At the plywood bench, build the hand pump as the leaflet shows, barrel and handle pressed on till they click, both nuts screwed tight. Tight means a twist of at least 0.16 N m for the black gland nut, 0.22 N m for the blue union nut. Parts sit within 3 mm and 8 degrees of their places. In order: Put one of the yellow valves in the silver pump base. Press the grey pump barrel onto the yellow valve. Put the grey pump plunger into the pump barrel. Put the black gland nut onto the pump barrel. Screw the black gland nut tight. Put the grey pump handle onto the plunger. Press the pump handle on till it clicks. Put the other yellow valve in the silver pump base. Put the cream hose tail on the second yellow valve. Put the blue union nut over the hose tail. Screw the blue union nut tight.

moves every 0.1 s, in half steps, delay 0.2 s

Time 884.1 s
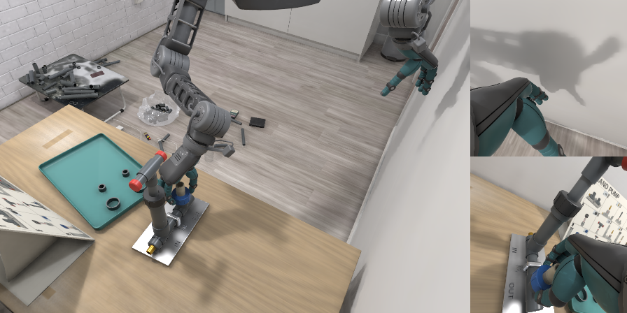C545 R472672382500600499418500443042t517515625i525573626m506573625r490543556e455635479 L613613422494600500403494476096t515512623i521394624m504394625r487393622e639539489

R499500502501388498500t499495500m500508500r500499505e397458540
R501498498500386500500t499499500i499505500m500505500r500499505
R503496497500390500500r500499505
R504498500501396498500i500499500r500499505
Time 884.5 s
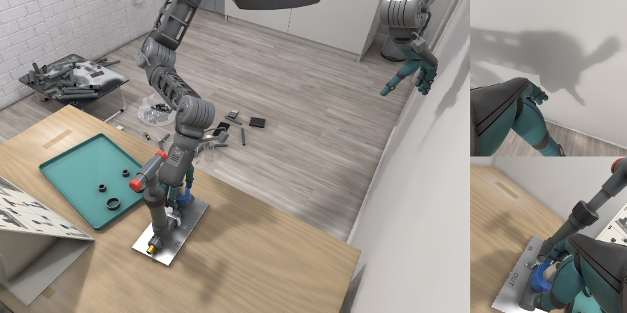C545 R472672382500600501460501409060t516509625i524584626m506583625r490542559e441631486 L613613423494600500403494476096t515512623i521394624m504394625r487393622e639539489

R502498501502404496500r500499504
R501498498500410496500
R501498498499414497500
R500498500499414497500
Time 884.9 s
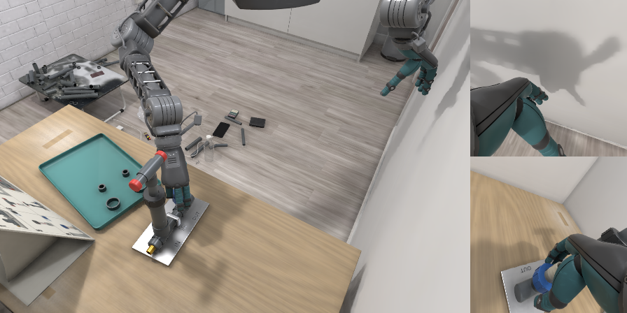C545 R473672382499600502533502406059t515510625i524584626m506584625r490540565e426618486 L613613423494600500403494476096t515512623i521394624m504394625r487393622e639539489

R500498500501414498500
R503498499501412498500
R503498499501404498500
R502498501501406498500t500508500i500492500m500492500
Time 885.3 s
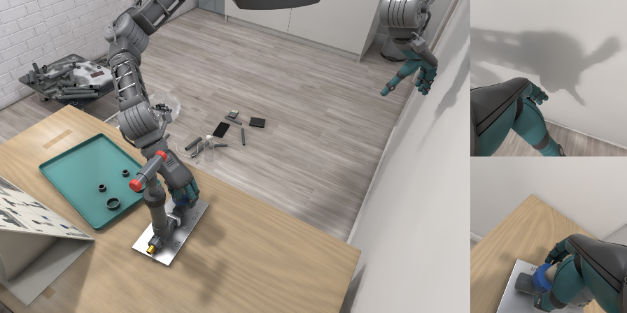C545 R473672382499600501582501442059t515510625i524584625m506584625r490540566e427613479 L613613423494600500403494476096t515512623i521394624m504394625r487393622e639539489

R502498501501438498500t500512500i500488500m500488500
R500500500500474500500t500511500i500488500m500488500
Rt500501500i500501500m500501500
R500502500499502502500t500507499i500500499m500500499r500500498
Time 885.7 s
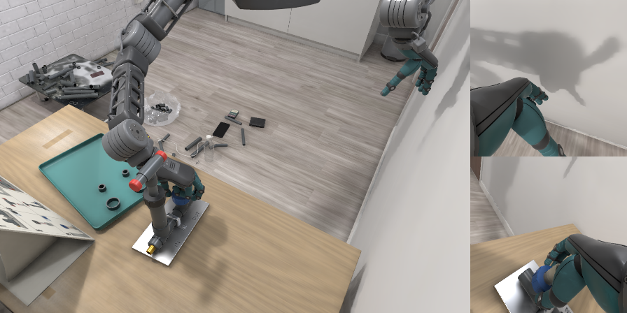C545 R473672382501600500600499498047t515515625i524577626m506577625r490540566e437612466 L613613422494600500403494476096t515512623i521394624m504394625r487393622e639539489

R500502500499506502500t501516497i499496499m500496498r500500497
R500502500500520500500t501519496i499492499m500493498
R502502501502558501500t501522495i499489498m500490497r500500497
R503504499500594500500t502521495i499488498m500488497r500500497
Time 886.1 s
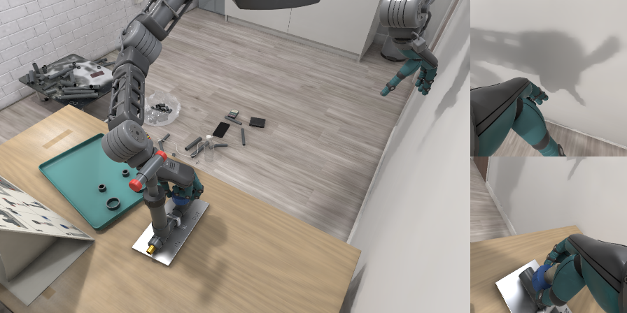C545 R473672382500600500600500499041t515519624i524575625m506575625r490540564e437612466 L613613422494600500403494476096t515512623i521394624m504394625r487393622e639539489

R502504501500606500500e452520579
R502504501498604499500r500501497e488548576
R501504498498600499500e527576571
R497504501500598500500e545574557
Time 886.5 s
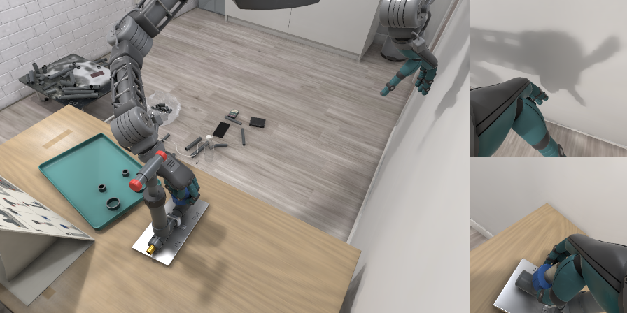C545 R473672382499600501584501446039t515519624i524573625m507574625r490540561e428615478 L613613423494600500403494476096t515512623i521394624m504394625r487393622e639539489

R496504500499600502500t503522495i499491498m499490498r500501497
R496504500501606503500
R496504500501610503500e584560509
R496506500501614503500
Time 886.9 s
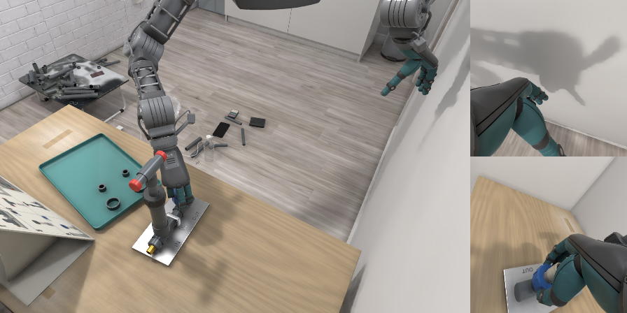C545 R473672382501600501528501404039t515519624i524573625m506574625r490542558e435628490 L613613422494600500403494476096t515512623i521394624m504394625r487393622e639539489

R495504502501616503500
R495504502501616503500
R495504502500614504500
R495504502503614503500t499522495i498490498r500501500
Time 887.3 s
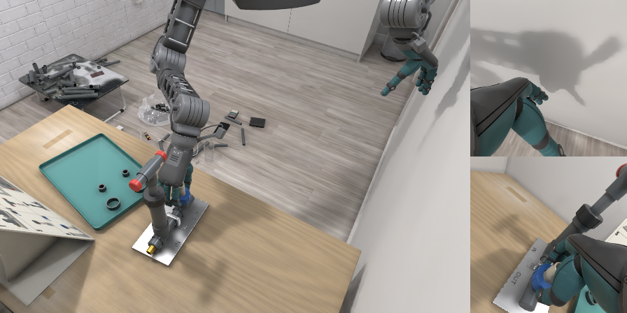C545 R473672382502600500450501414039t517519624i524573625m506573625r490542556e454639489 L613613422494600500403494476096t515512623i521394624m504394625r487393622e639539489

R497502503503590503500
R497502503503548503500
hold
hold
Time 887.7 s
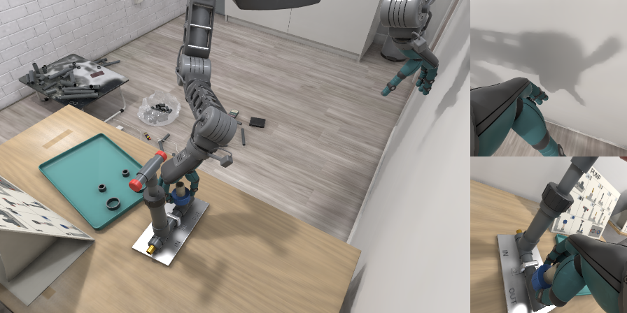C545 R473672381501600499404501472039t516518624i524573625m506573625r490543556e475639477 L613613422494600500403494476096t515512623i521394624m504394625r487393622e639539489

hold
R497502503502496501500t500511498i499495499m500496499e488498501
R497500503502494501500t500499500i500499500m500499500
R497500503500492500500t500498500i500502500m500502500
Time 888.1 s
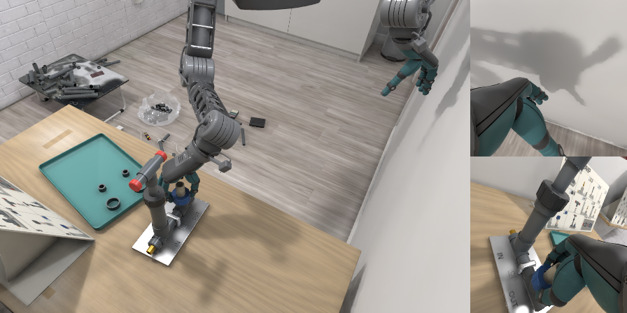C545 R473672381500600500402500479039t516518624i524573625m506573625r490543556e476638476 L613613422494600500403494476096t515512623i521394624m504394625r487393622e639539489

R499500502500486500500t499497500i500505500m500505500
R499500502502450501500t499493500i500511500m500511500r500499502
R499500497502410501500t498492500i500509500r500499505
R498502499500390500500t499496500r500499505
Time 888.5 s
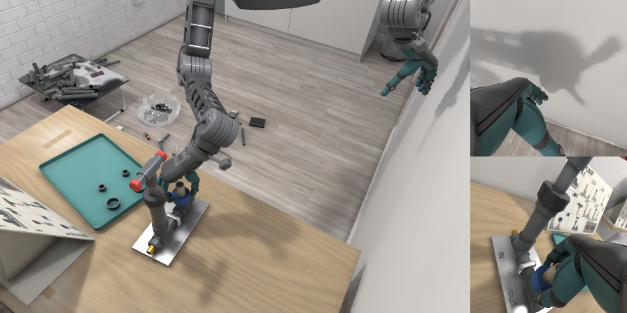C545 R472672382500600499404500473045t517515624i524575625m506575625r490543556e474638477 L613613422494600500403494476096t515512623i521394624m504394625r487393622e639539489

R502500501501384498500m501502500r500499506e393490553
R504498500501384498500r500499505
R503498497500384500500t500501500r500499504
R503498499499386497500
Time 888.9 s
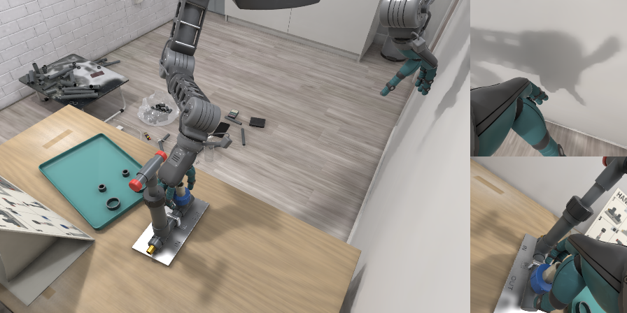C545 R472673382500600501446501416060t515509624i524584625m506584625r490542562e456639488 L613613423494600500403494476096t515512623i521394624m504394625r487393622e639539489

R502498501499390497500
R500498500499394497500
R501500498501398498500
R501498498502400496500
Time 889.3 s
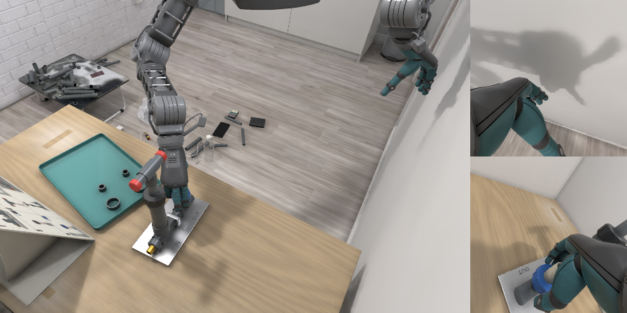C545 R473672382499600501524501403059t515509624i524584625m507584625r490541566e437630490 L613613423494600500403494476096t515512623i521394624m504394625r487393622e639539489

R503498499502400496500
R502498501499412497500t500510500i500490500m500491500
R503496499499446497500t500512500i500487500m500488500
R500498500501478498500t500511500i500488500m500488500
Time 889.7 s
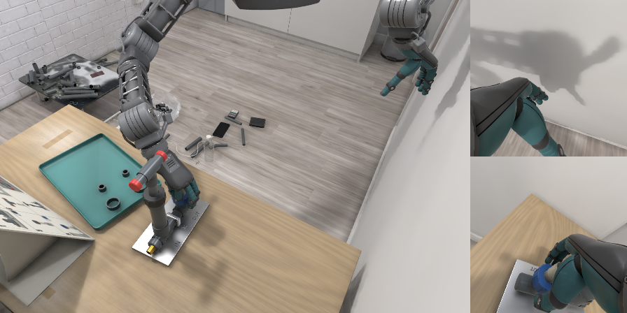C545 R473673382499600501582501443059t515509624i524584625m507584625r490541566e433620480 L613613422494600500403494476096t515512623i521394624m504394625r487393622e639539489

Rt500502500i500501500m499500500
R500502500500504500500t500509498i499499499m500499498r500500498
R500502500500506500500t501517496i499495498m500495497r500500497
R502500501500522500500t501520496i499492499m500493498
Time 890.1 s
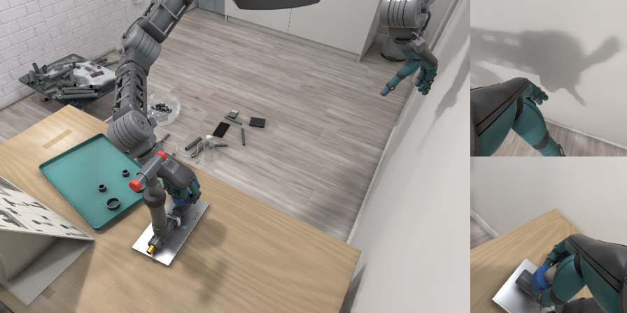C545 R473672382500600500594500466043t515517625i524574626m506574626r490541566e435619475 L613613422494600500403494476096t515512623i521394624m504394625r487393622e639539489

R503502499500558500500t501521496i499489499m499489498r500500497e485518544
R503502499500592500500r500500497e506550566
R500504500500604500500e525562568
R498504499500606500500t502521495r500501497
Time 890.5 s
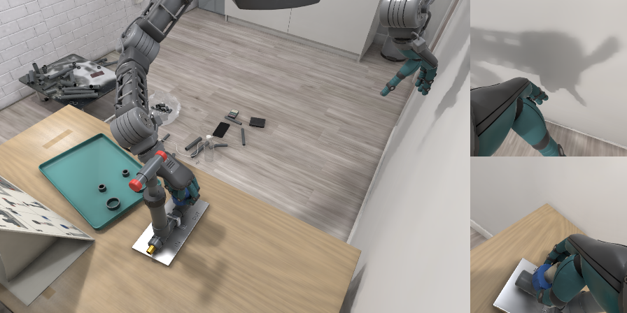C545 R473672382500600501585500447040t515519624i524574625m506574624r490541562e433620479 L613613422494600500403494476096t515512623i521394624m504394625r487393622e639539489

R496504498499608502500t503522495e548550539
R496504498499610502500
R497504501499612502500m500491498r500501498
R496504500501614503500
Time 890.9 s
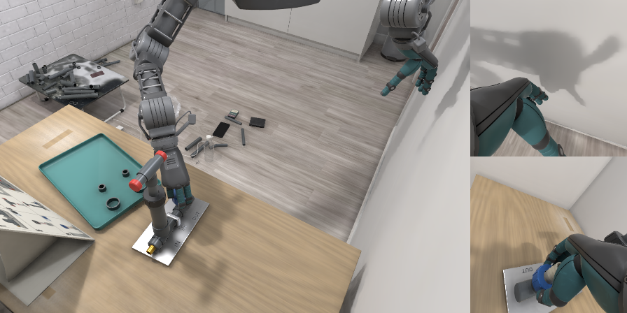C545 R473672382501600501526501403040t515518624i524573625m506573625r490541559e440632491 L613613422494600500403494476096t515512623i521394624m504394625r487393622e639539489

R496504500501616503500
R495504502501616503500r500501499
R495504502501616503500
R497504503501612503500e585484433
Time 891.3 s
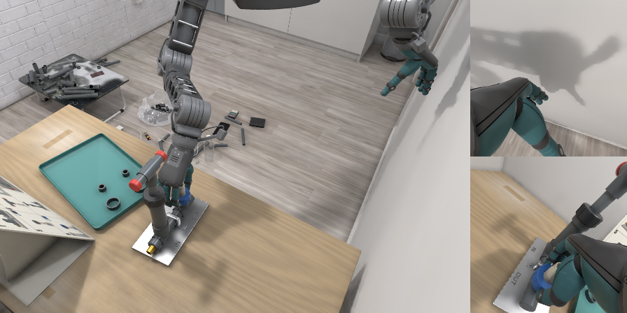C545 R473673382501600500447501415040t516518624i524573625m506573625r490542557e460641489 L613613422494600500403494476096t515512623i521394624m504394625r487393622e639539489

R497502503501574503500
R497502503503530503500
hold
hold
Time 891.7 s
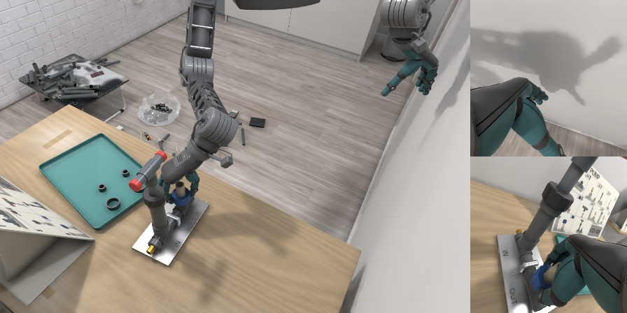C545 R473672381501600499404501471040t516518624i523573625m506573625r490543556e476639478 L613613422494600500403494476096t515512623i521394624m504394625r487393622e639539489

R497500503500498500500t500518496i499493498m500493498
R497500503500496500500t500507499i500497499m500497499
R495500502502494501500t500499500i500501500m500501500
R497500501502486501500t500497500i500503500m500503500
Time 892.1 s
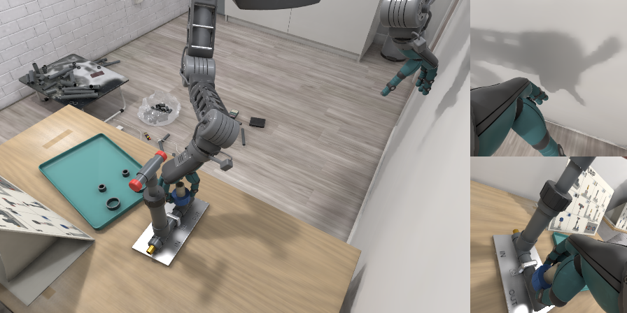C545 R473672381500600500404500473040t516518624i524573625m506573625r490543556e477639477 L613613422494600500403494476096t515512623i521394624m504394625r487393622e639539489

R497500501500450500500t499496500i500505500m500505500e453510532
R498500499500410500500t499492500i500510500m500509500r500498504
R497500501500390500500t499494500i500508500r500497506
R503500499500386500500t499497500m500505500r500497507e395490550
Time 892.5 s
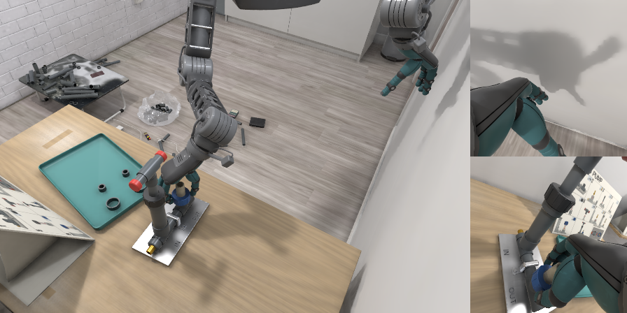C545 R473672381500600500410500457047t517515624i524576625m506576625r490543556e473640480 L613613422494600500403494476096t515512623i521394624m504394625r487393622e639539489

R503500497501386498500i500501500r500499505
R501498498501386498500r500500504
R500498500499388497500
R502498501499390497500
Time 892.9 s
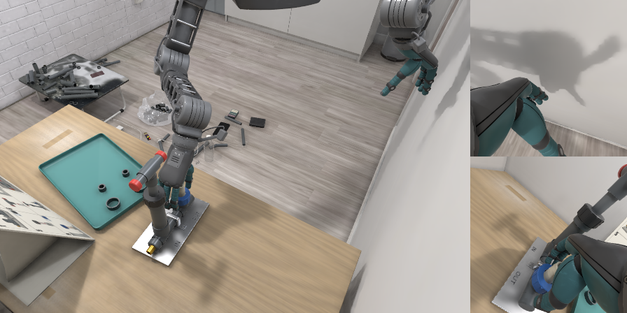C545 R473673382499600501468501405060t515509624i524584625m506583625r490540564e452638490 L613613423494600500403494476096t515512623i521394624m504394625r487393622e639539489

R502498501501394498500
R501496498501398498500e467452457
R501498498501398498500
R502500501500398496500
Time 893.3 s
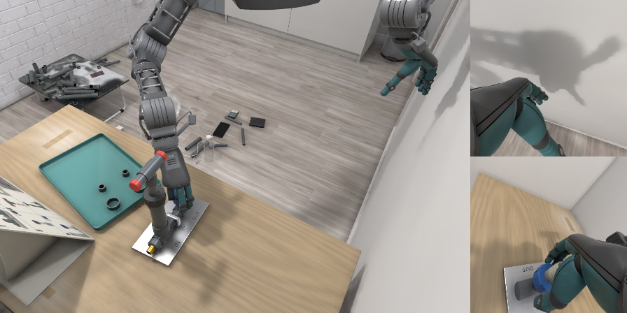C545 R473673382499600501545501411060t515509624i524584625m506584625r490540566e435627488 L613613423494600500403494476096t515512623i521394624m504394625r487393622e639539489

R500498500502396496500
R500498500501392498500
R503496499501406498500t500511500i500489500m500490500
R502498501501444498500t500512500i500488500m500488500
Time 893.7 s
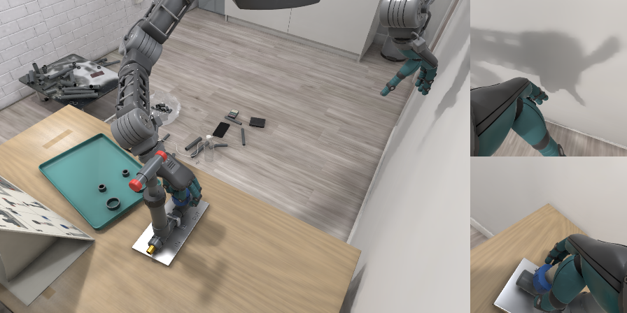C545 R473673382499600501593501464060t515509624i524584625m506584625r490540566e436620475 L613613423494600500403494476096t515512623i521394624m504394625r487393622e639539489

R499500502500478500500t500511500i500488500m500488500
R499500502502498501500t500500499i500502500m500502500
R502500501502504501500t500507499i499500500m500500499r500500498
R502500501500506500500t501516497i499496499m500496498r500500497
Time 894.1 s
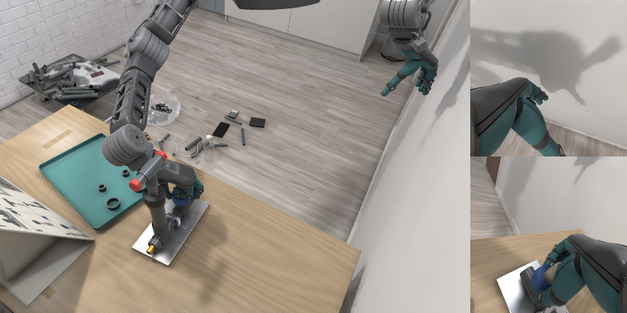C545 R473672382500600500600500509042t515517625i524574626m506574625r490540566e443616464 L613613422494600500403494476096t515512623i521394624m504394625r487393622e639539489

R500502500500524500500t501520496i499492498m500493497r500500497
R503504499500566500500t502522495i499490498m500491498r500500497
R503502499499600502500i499489498m500489498r500500497
R502502501500610500500m500490498e458536589
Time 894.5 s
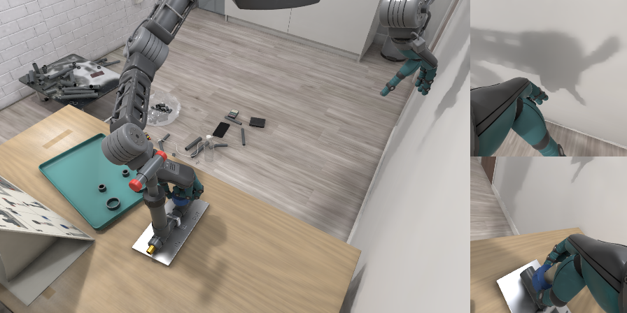C545 R473673382500600500600500501040t515519624i523574625m506574624r490540563e442616466 L613613422494600500403494476096t515512623i521394624m504394625r487393622e639539489

R503504499498608499500r500501497e500558583
R500504500498606499500e527564573
R497504501500608500500
R498504499499608502500t503522495r500501498e549550542
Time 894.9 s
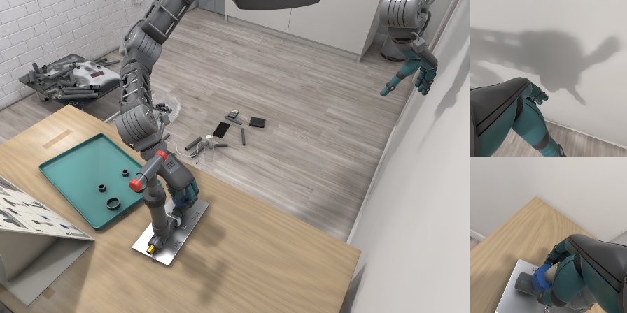C545 R473673382500600501575501433040t515518624i524573625m506573625r490541560e436625483 L613613422494600500403494476096t515512623i521394624m504394625r487393622e639539489

R496504500499610502500
R497504501499612502500
R496504500499614502500r500501499
R495504502501616503500
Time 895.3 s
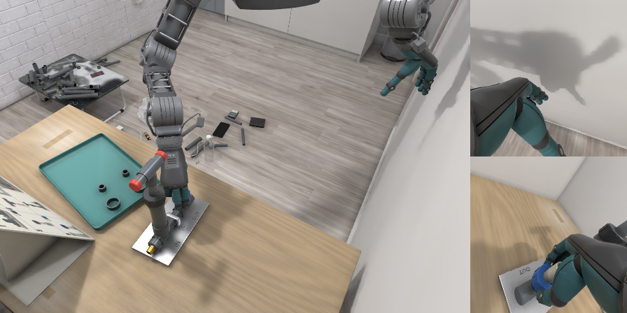C545 R473673382501600501507501400039t515519624i524573625m506573625r490542557e446636492 L613613423494600500403494476096t515512623i521394624m504394625r487393622e639539489

R495504502501616503500
R497504503501616503500e597496440
R497502503501608503500e578482434
R497502503502570505500
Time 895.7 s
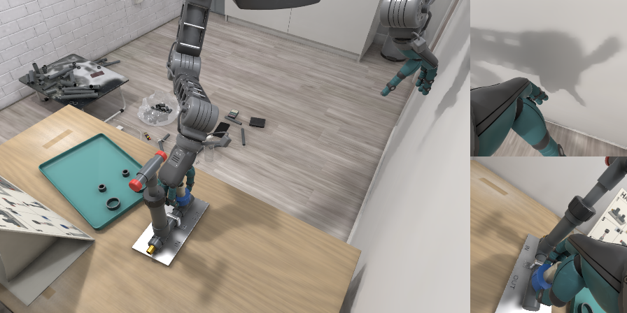C545 R473673382502600500431501427040t516518624i524573625m506573624r490543556e467642487 L613613422494600500403494476096t515512623i521394624m504394625r487393622e639539489

R497502503503528503500
hold
R497502503
Rt500517497i499493499m500493499
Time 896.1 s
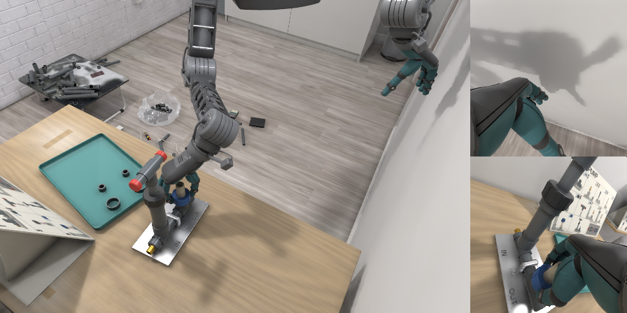C545 R473673382500600500404500470040t516518624i524573625m506573625r490543556e478639478 L613613422494600500403494476096t515512623i521394624m504394625r487393622e639539489

R497500501499498502500t500506500i500497500m500498500
R497498501500494500500t500499500i500501500m500501500
R497500501500492500500t500497500i500503500m500503500
R497500501500486500500t499496500i500505500m500505500
R498500499500450500500t499492500i500510500m500509500r500498504
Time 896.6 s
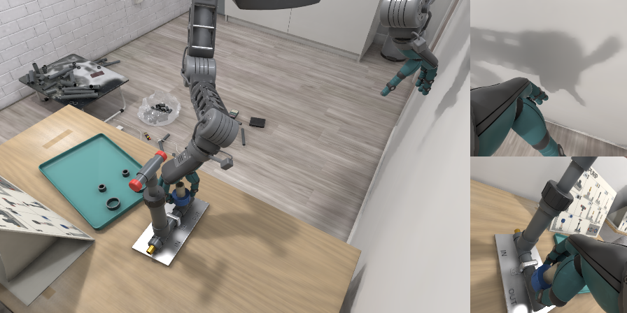C545 R472673382500600500405500469042t517517625i524574626m506574625r490543556e478640478 L613613422494600500403494476096t515512623i521394624m504394625r487393622e639539489

R500500500500410500500t499493500i500508500r500497506e422512553
R500500500500390500500t499497500m500505500r500498507
R502500501500386500500r500499505
R503498497499384497500r500500504
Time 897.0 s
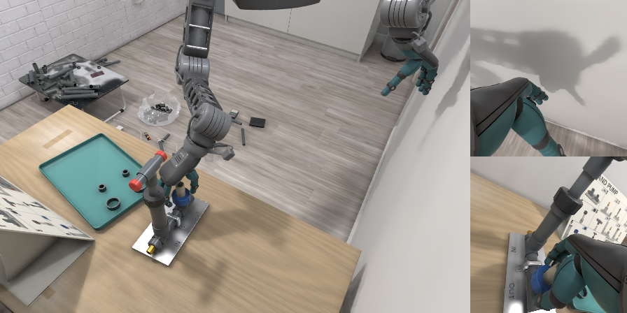C545 R472673382500600500421500438058t516510625i524583625m507582625r490541560e469641484 L613613422494600500403494476096t515512623i521394624m504394625r487393622e639539489

R503498497499384497500
R501498498499388497500
R502498501501390498500
R502498501501392498500
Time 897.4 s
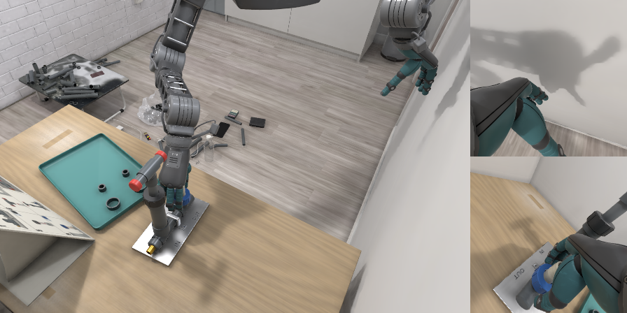C545 R473673382500600501492501400059t515509625i524584625m507584625r490540566e449637492 L613613423494600500403494476096t515512623i521394624m504394625r487393622e639539489

R501498498499394497500
R501498498500394496500e494462438
R502498501502394496500t500501500i500499500m500499500
R504496500499416497500t500512500i500488500m500488500
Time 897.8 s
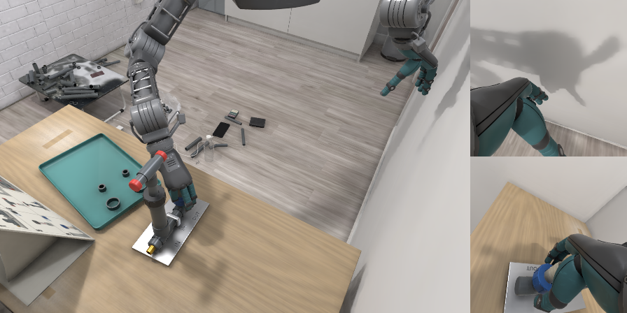C545 R473673382499600501565501424059t515509625i524584625m507584625r490540566e435626485 L613613422494600500403494476096t515512623i521394624m504394625r487393622e639539489

R501496498499454497500
Rt500511500i500489500m500489500
Rt500501500i499502500m500502500
R502502501502504501500t500508498i499498499m500499498r500500498
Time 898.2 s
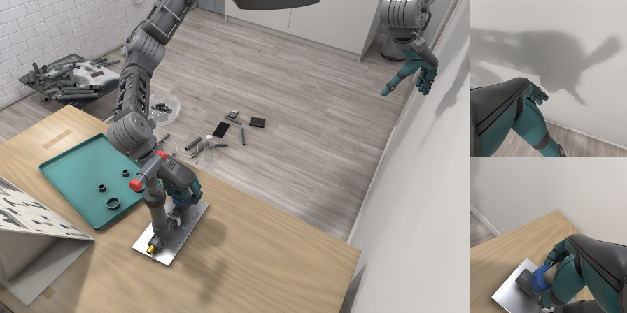C545 R473673382500600500596500471043t515516625i524575626m507575625r490540566e438621474 L613613422494600500403494476096t515512623i521394624m504394625r487393622e639539489

R502502501502506501500t501517496i499495498m500495497r500500497
R502502501500532500500t501519496i499492499m499493498
R501502498500572500500t502521495i499489498m499489498r500500497
R502502501500598500500r500500497e498546574
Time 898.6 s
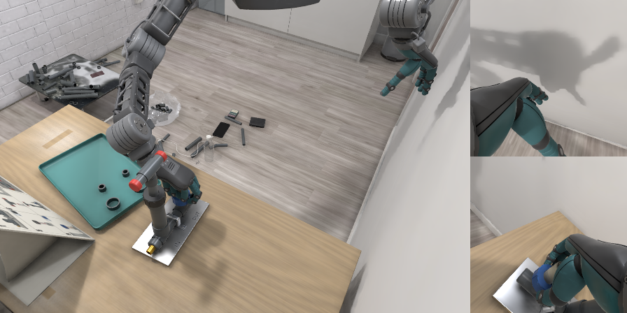C545 R473673382500600501595500470041t515518624i523574625m506575624r490540564e438621474 L613613422494600500403494476096t515512623i521394624m504394625r487393622e639539489

R500504500500604500500t502521496i499489498
R498504499498606499500r500501497e531552558
R498504499499608502500i499490498
R497504501499610502500
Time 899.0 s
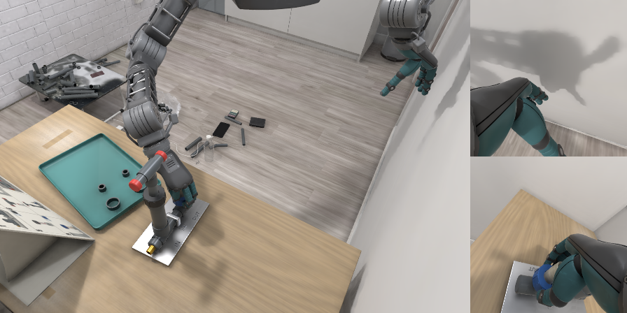C545 R473673382500600501561501421040t515518624i523573625m506573625r490540561e437628486 L613613422494600500403494476096t515512623i521394624m504394625r487393622e639539489

R496504500499612502500t502522495r500501498
R496504500499614502500
R496504500501616503500
R495504502501616503500t501522495r500501498
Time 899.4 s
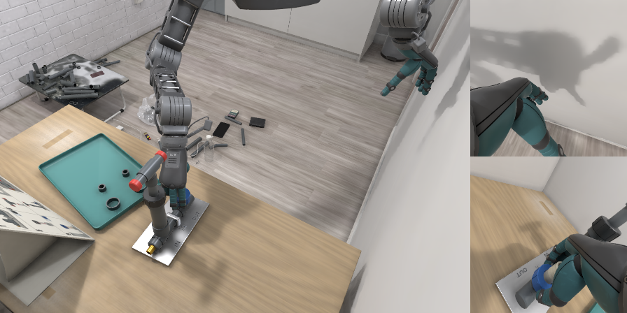C545 R473673382501600500487500401040t516518624i524573625m506573625r490541558e450638492 L613613422494600500403494476096t515512623i521394624m504394625r487393622e639539489

R497504503501616503500e596496442
R497502503501602503500
R497502503501560503500
hold
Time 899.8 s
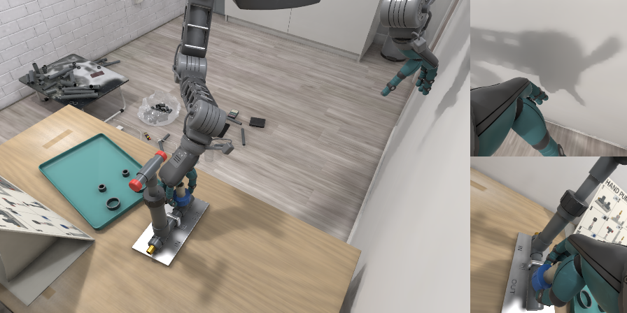C545 R473673381502600499418501443040t516518624i524573625m506573625r490543556e472642484 L613613422494600500403494476096t515512623i521394624m504394625r487393622e639539489

Rt500520496i499492499m500492498
Rt500522495i499490498m500491497
Rt500515498i499493499m500494499
R497500503502498501500t500503500i500498500m500498500
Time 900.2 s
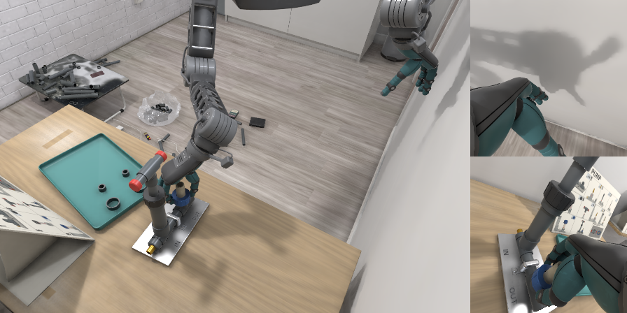C545 R473673381501600499406500466040t516518624i524573625m506573625r490543555e478640479 L613613422494600500403494476096t515512623i521394624m504394625r487393622e639539489

R497500501502494501500t500498500i500502500m500501500
R497500501502492501500t500497500i500504500m500504500
R499500502500480500500t500495500i500507500m500507500r500500501
R500500500500440500500t499493500i500509500m500509500r500499505e444510537
R499500497500404500500t499495500m500507500
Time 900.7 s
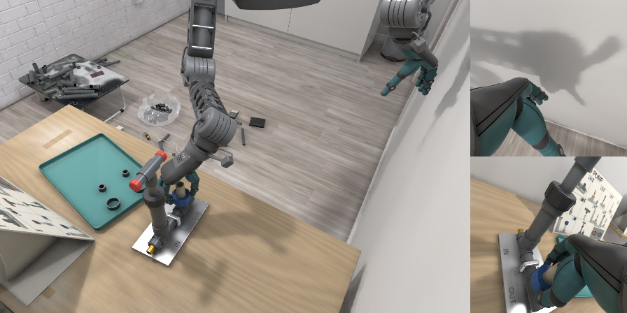C545 R472673382500600500407500463045t516515625i524575625m506574625r490543555e477640480 L613613422494600500403494476096t515512623i521394624m504394625r487393622e639539489

R498500499500388500500t499498500r500499505
R503500499500386500500r500499505
R504498500501384498500r500499505e391470528
R503498499501384498500r500499504
